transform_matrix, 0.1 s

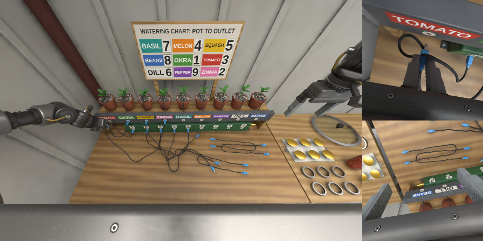R 429 -464 441, 0 0 -100, -1 100 0, 110. L 577 484 145, 43 1 -90, 2 -100 0, 12. Base. Head 0 52. Camera 125 0 782, 62 0 -79, 0 -100 0
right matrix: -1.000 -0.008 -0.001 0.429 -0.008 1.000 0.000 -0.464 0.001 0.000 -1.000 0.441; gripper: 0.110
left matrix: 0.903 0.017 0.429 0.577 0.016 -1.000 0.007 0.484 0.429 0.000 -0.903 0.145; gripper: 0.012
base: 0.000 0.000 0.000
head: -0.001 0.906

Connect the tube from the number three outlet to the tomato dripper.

right matrix: -1.000 -0.008 -0.001 0.429 -0.008 1.000 0.000 -0.465 0.001 0.000 -1.000 0.441
left matrix: 0.903 0.017 0.428 0.577 0.015 -1.000 0.007 0.484 0.428 0.000 -0.904 0.139; gripper: 0.000
base: 0.000 0.000 0.001
